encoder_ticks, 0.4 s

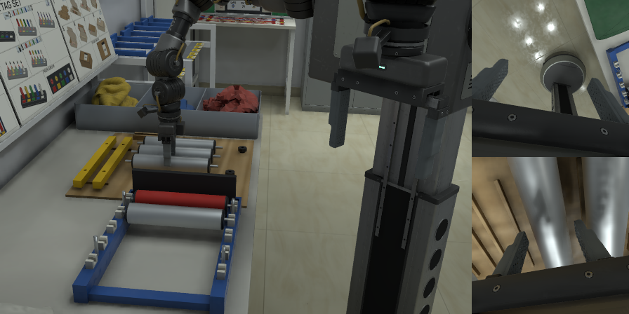R joints 63 89 -119 102 -35 -10 -35, 221 -603 55, 0 0 -100, -73 -68 0, 64. L joints 130 27 -129 90 -72 34 147, 564 287 452, 0 0 -100, 0 -100 0, 110. Torso joints 875. Base. Camera 1097 598 691, -64 -66 -39, -73 68 3
2762,3063,699,3209,1650,1930,1645,64,3522,2356,583,3075,1231,2440,3717,110,875,0,0,2048

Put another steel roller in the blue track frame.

2729,3034,680,3189,1704,1927,1650,64,3522,2357,583,3075,1231,2440,3717,110,875,0,0,2048
